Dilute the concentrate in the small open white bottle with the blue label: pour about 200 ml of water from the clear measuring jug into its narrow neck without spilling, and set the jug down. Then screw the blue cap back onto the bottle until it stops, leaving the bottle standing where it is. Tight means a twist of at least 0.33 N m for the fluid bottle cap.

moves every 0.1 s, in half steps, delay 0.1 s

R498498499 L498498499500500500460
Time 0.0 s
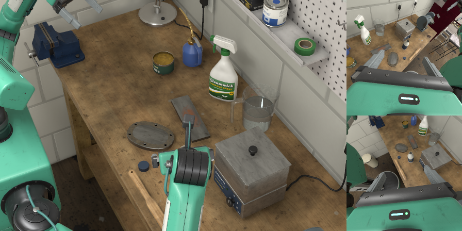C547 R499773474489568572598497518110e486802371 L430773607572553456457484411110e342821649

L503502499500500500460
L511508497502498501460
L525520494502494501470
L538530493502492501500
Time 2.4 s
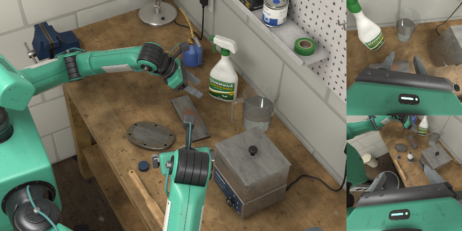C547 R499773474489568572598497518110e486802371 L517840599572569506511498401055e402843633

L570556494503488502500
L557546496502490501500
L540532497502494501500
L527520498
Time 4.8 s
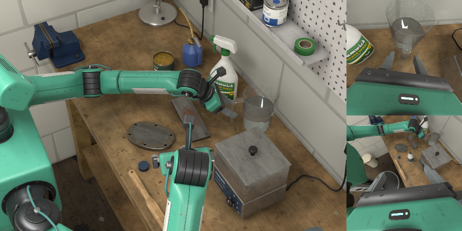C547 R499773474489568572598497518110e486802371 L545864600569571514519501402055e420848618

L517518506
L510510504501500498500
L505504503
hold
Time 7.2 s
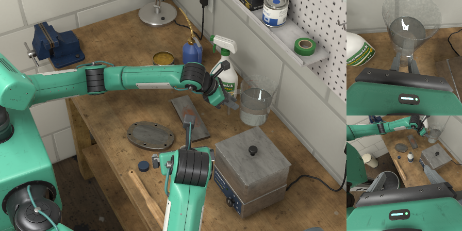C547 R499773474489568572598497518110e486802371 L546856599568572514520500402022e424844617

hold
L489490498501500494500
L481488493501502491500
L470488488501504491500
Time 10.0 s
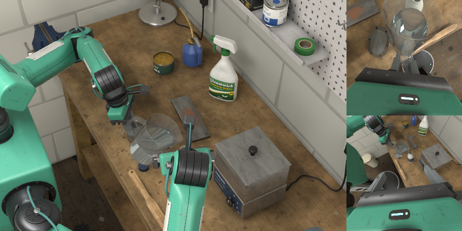C547 R499773474489568572598497518110e486802371 L462841554527596496479502402022e412820636

Le499494502
L496494500
L497492501498500496500
hold
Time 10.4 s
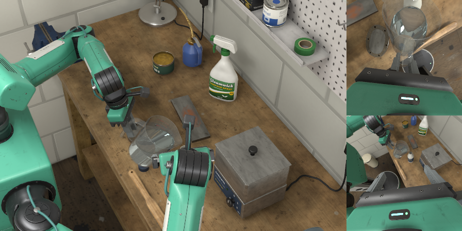C547 R499773474489568572598497518110e486802371 L461841553526596496479502402022e413818636

hold
hold
hold
hold
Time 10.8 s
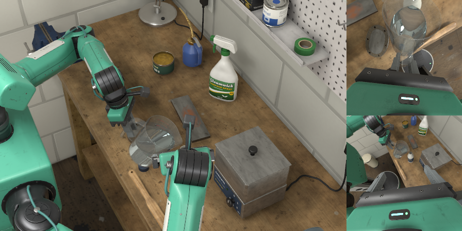C547 R499773474489568572598497518110e486802371 L461841553526596495479501402022e413818636

hold
hold
hold
hold
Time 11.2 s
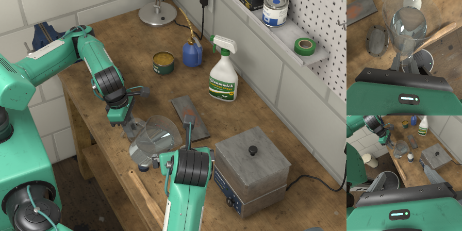C547 R499773474489568572598497518110e486802371 L461841553526596496479501402022e413818636

hold
hold
hold
hold
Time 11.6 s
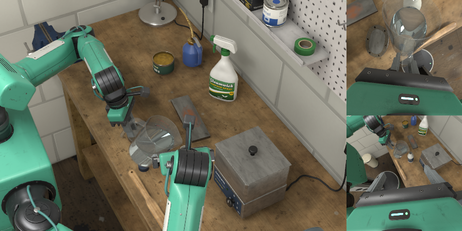C547 R499773474489568572598497518110e486802371 L461841553526596496479501402022e413818636

hold
L497490501499500497500e500488500
L500488500500500500500e503476499
L503484499501500506500e510470499
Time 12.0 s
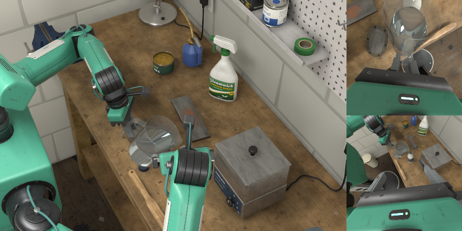C547 R499773474489568572598497518110e486802371 L461841553525597496479501402022e413818636

L504482498501500506500e513462494
L504482498502500508500e516466493
Re502498501 L506480499502500508500e515462491
L506484499502500508500e515470491
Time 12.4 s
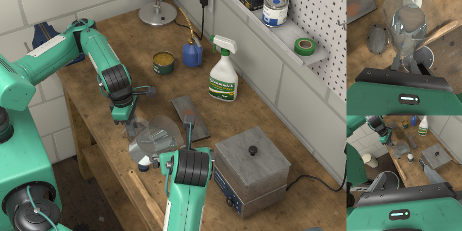C547 R499774474489568572598497518110e486802371 L463839552517598497478501402022e416811635

Re503498499 L506482499503500507500e513466491
L503488499501500506500e511468490
Re498496499 L503486499501500503500e508464495
L500490500500500504500e503476495
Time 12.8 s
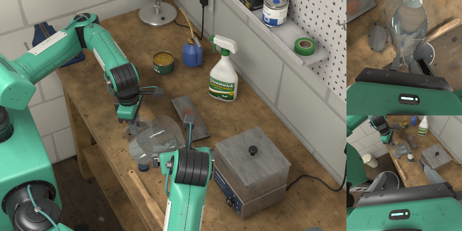C547 R499773474489568572598497518110e487802371 L464837552510600499478502402022e419804633

L500484500501500503500e507474493
Re504504500 L500486500501500503500e507482493
L500486500501500503500e507486493
L499488502500500504500e504482493
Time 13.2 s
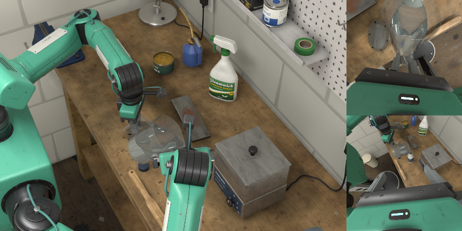C547 R499774474489568572598497518110e486801370 L465836551505600500478501402022e420799632

L499486502501500503500e503476495
L497488501501500503500e504476493
L496488500502500501500e503476495
L497490501500500500500e500480496
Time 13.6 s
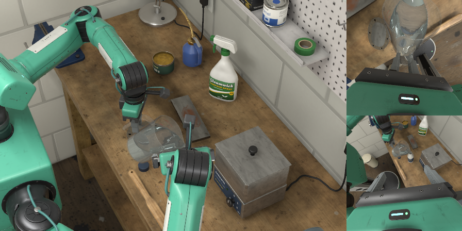C547 R499773474489568572598497518110e486802371 L465835552500600501478501402022e421795631

L499490502500500500500e502492497
L499490502e502496497
Le504496498
L498492499500500500500
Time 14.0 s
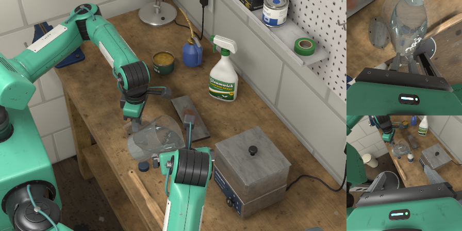C547 R499773474489568572598497518110e486801371 L465834552498600502478502402022e422793631

hold
L498490499500500500500
hold
L499490502500500500500
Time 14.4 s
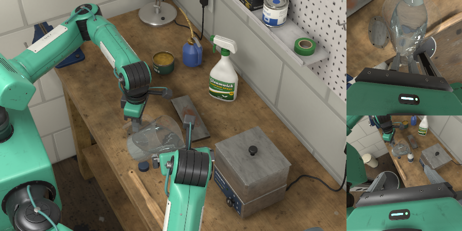C547 R499773474489568572598497518110e486802371 L465834551496600502478502402022e422793630

hold
hold
L497492501
L497492501500500500500
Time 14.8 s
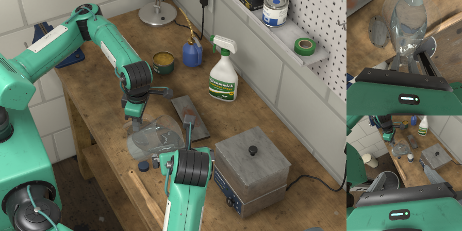C547 R499773474489568572598497518110e486802371 L466833551496600503478502402022e423792630

hold
L498492499e502492497
Le497478498
L497492501500500500500e497474498
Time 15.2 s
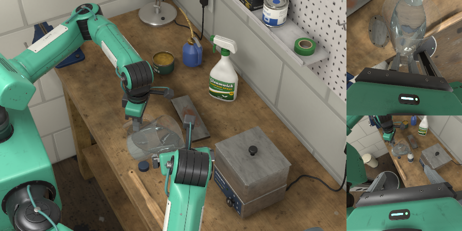C547 R499773474489568572598497518110e486802371 L466833551494600503478501402022e423792629

Le497476498
L499490502
hold
hold
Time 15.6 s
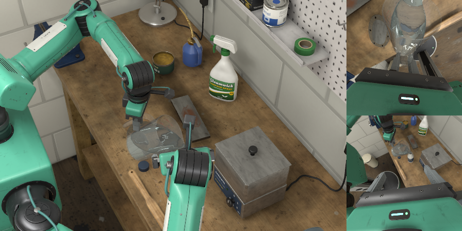C547 R499773474489568572598497518110e486802371 L466832551493600503478501402022e422787629

L498492499500500500500
hold
hold
L497494501500500500500
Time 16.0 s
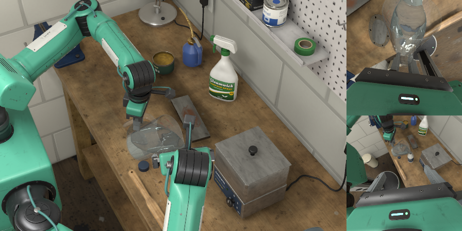C547 R499773474489568572598497518110e486802371 L466832551493600503478501402022e423787629

L497492501
hold
hold
L497492501
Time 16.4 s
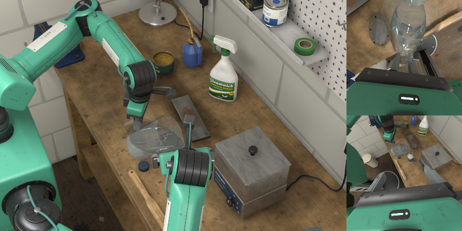C547 R499773474489568572598497518110e486802371 L466832551492600503478501402022e423787629

L497492501500500500500
hold
hold
hold
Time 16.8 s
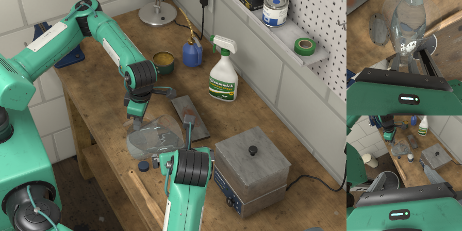C547 R499773474489568572598497518110e486802371 L466832551491599504478501402022e423787628

hold
L497492501
L500492500500500500500
L500492500
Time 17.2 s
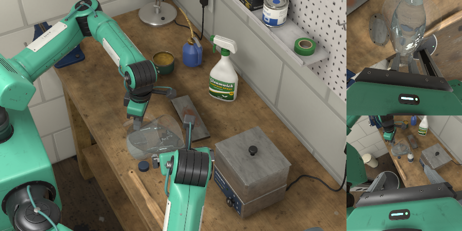C547 R499773474489568572598497518110e486802371 L466831551491599504478501402022e423787628

L498492499500500500500
L497492501500498500500
L499492502
L499492502500500500500
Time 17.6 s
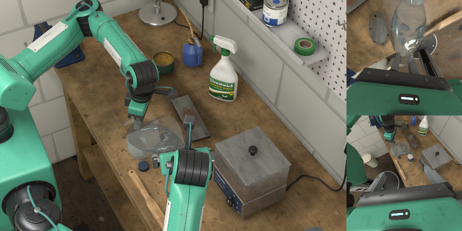C547 R499773474489568572598497518110e486802371 L467831551489599504479501402022e424786628

hold
hold
L497492501500500500500
hold
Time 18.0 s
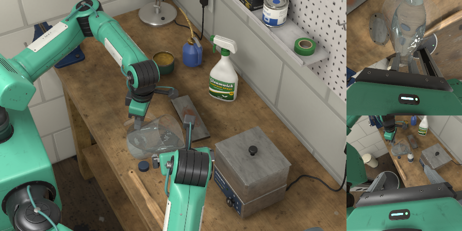C547 R499773474489568572598497518110e486802371 L467831551488599504478501402022e424786627

hold
L498494499e500488496
L498494499500500500500e500482496
L497492501e499476494
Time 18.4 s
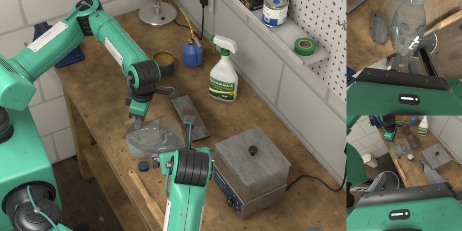C547 R499773474489568572598497518110e486802371 L467831551487599504478501402022e424785627

L499492502e498478496
L499492502500500500500e499488497
Le502494497
hold
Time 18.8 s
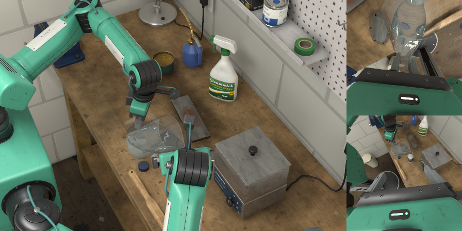C547 R499773474489568572598497518110e486802371 L467830551486599504478501402022e424781626

hold
L497494501500500500500
L497492501
L498492499500500500500
